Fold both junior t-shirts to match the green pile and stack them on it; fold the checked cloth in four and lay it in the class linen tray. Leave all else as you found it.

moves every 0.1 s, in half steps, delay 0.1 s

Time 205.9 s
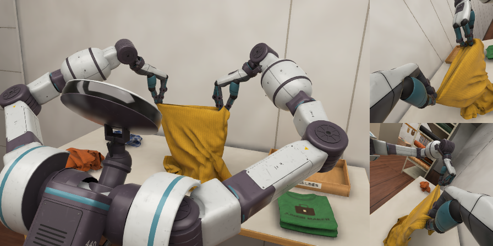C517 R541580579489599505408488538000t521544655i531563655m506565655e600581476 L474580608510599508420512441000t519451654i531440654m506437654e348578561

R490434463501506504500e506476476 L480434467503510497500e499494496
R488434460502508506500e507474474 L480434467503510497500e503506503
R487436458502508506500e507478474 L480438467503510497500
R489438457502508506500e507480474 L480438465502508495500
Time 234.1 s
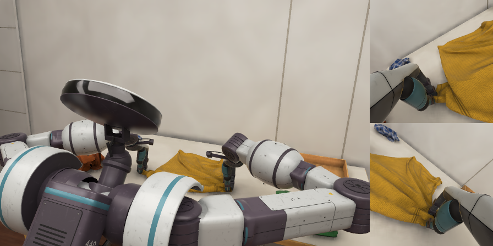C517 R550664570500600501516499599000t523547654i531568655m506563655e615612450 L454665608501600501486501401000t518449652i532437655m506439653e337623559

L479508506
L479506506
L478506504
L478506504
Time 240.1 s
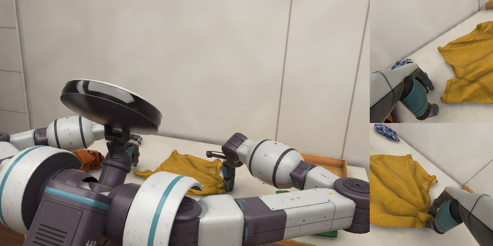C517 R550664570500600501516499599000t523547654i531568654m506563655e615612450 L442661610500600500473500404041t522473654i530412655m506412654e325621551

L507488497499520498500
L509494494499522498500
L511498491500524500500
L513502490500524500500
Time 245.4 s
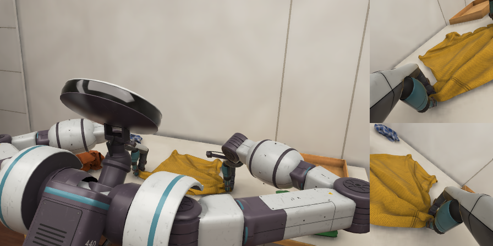C517 R550664570500600501516499599000t523547654i531568654m506563655e615612450 L452665603500600500444500417000t522457654i530436655m506437655e327622551

L500506500
hold
hold
L500508500
hold
hold
L500506500
hold
L500508500
hold
hold
hold
L500506500
hold
L500508500
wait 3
R502498499 L499496503
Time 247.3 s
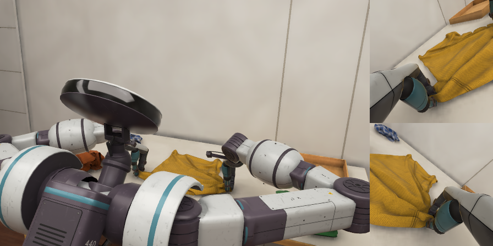C517 R550664570500600501516499599000t523547654i531568654m506563655e615612450 L452665603500600500444500417000t522457654i531437655m506437655e327622551

R502486499497500499500 L497484503
R503470497 L496468506500502500500
R503454497 L496452510
R505442496 L497438514502504499500
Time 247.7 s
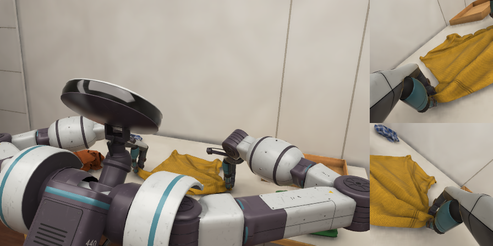C517 R550660570500600500516500599000t523547654i531568655m506562655e615611450 L452660605500600499443499418000t522457654i531437655m506437655e327621551

R505436496497498499500 L500432515
R506432498e499468503 L502430516500504500500
R504430500500500500500e498464501 L503430518e517476515
R505432502e498468501 L506430519502502499500e517474515
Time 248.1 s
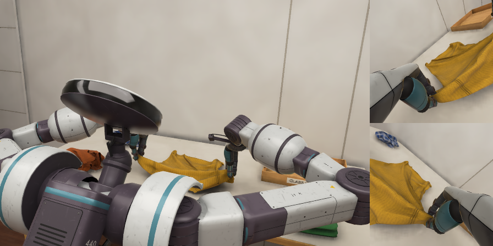C517 R551645569500600499516501599000t523547654i531568655m506562655e615605450 L452646608500600500441500419000t522457654i531437655m506437655e328618553

R507430506502500499500e497472503 L509430522504502499500e519478516
R509432511504500500500e500476504 L512432525503502497500e521480515
R512432519508500499500e496478506 L514432529505502496500
R513434523510500498500e496480506 L514434529509502494500
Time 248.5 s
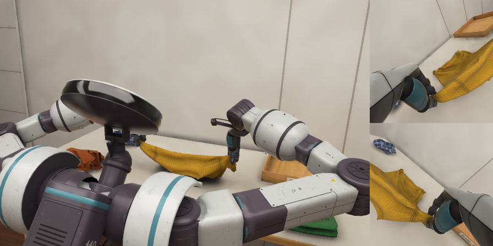C517 R553630571500600502516498599000t523547654i531568655m506562655e614599450 L454630613502600502440503420000t522457654i531437655m506437655e332613557

R514434524510500498500e495480509 L515434531509502494500
R515434526510500498500e495478509 L513434533509502494500
R516436528510500498500 L516436535510502494500
R516438530510500498500 L515438537510502492500
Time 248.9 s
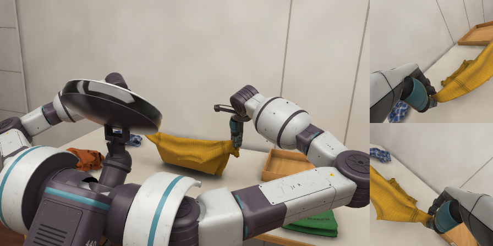C517 R556616577502600510516490598000t523547654i531569655m506562655e613594452 L457616621506599508439510421000t522457654i531437655m506437655e337609560

R516438530512500497500 L515438537508500493500
R516438530512500497500 L517438536509500494500
R516440530510500498500e491478510 L517440536509500494500
R517442532510500498500 L517444536509500494500
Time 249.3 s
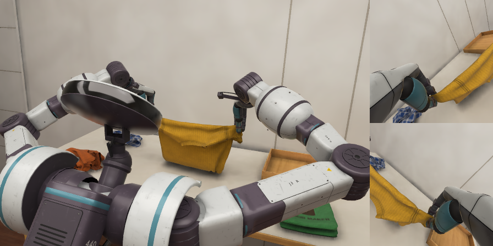C517 R560602584503598517515483597000t523547654i531569655m506562655e611591455 L461602629511598514439518423000t522457654i531437655m506437655e343606564

R517442536510500498500 L518442538510500492500
R518446538510500498500 L518444540510500492500e529480514
R520444539510500498500e489484520 L517446543509500494500e531478513
R521446541512500497500e489482522 L519444542509500494500e534482514
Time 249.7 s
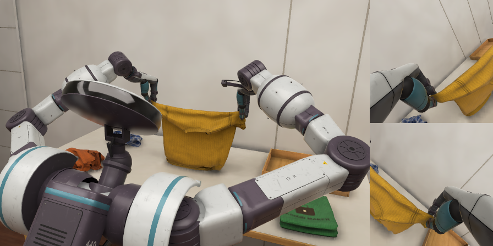C517 R564590593504597524515476596000t523548654i531569655m506562655e609587459 L465590638516597519440525424000t522457654i531437655m506437655e349602567

R522442543512500497500e487480520 L520442544510500492500e536480514
R522448545512500497500e486484525 L521448546510500494500e536482514
R523448547512500497500 L521450547510500494500e535480512
R524452549512500497500 L521452547510500492500
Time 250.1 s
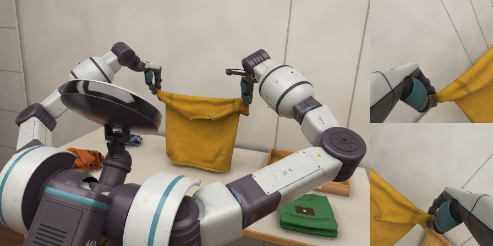C517 R569577603505595531515468594000t523548654i531569655m506562655e606583465 L469578648520595525441532426000t522457654i531437655m506437655e358598570

R524452549512500497500 L521452546510498492500
R520456544512500497500 L518458540510498494500
R517466536510500498500 L516466535509500494500
R511476528508500499500 L512474525
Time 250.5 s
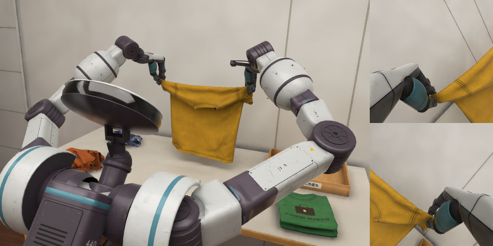C517 R573568613506592538514461591000t523548654i531569655m506562655e602580471 L474568658524592531443539428000t522457654i531437655m506437655e366594572

R510484520 L507482519505500496500
R506490510 L504490509
Re499494498
R499498498502502499500
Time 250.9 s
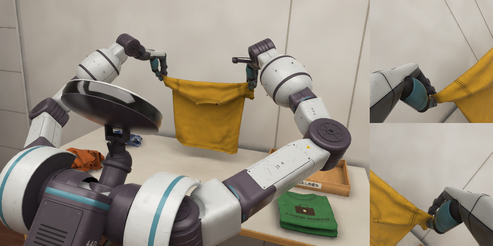C517 R575565617507591540514459590000t523548654i531569655m506562655e600579475 L475565662526591533444542429000t522457654i531437655m506437655e369593573

R499500498
hold
hold
hold
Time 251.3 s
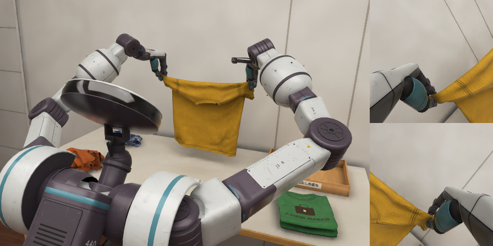C517 R575564617507591541515459590000t523548654i531569655m506562655e600579474 L475565662526591533444542429000t522457654i531437655m506437655e369593573

hold
hold
hold
hold
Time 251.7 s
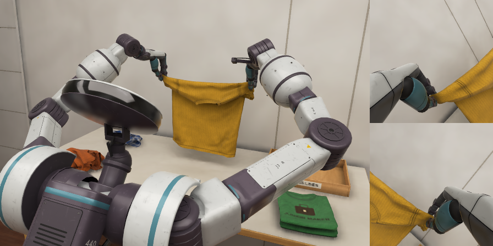C517 R575564617507591541515459590000t523548654i531569655m506562655e600579474 L475565662526591533444543429000t522457654i531437655m506437655e369593573

L500498500
hold
hold
hold
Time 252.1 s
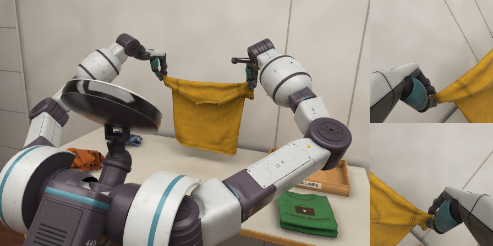C517 R575565617507591541515459590000t523548654i531569655m506562655e600579474 L475564662526591533444542429000t522457654i531437655m506437655e369593573

hold
hold
hold
hold
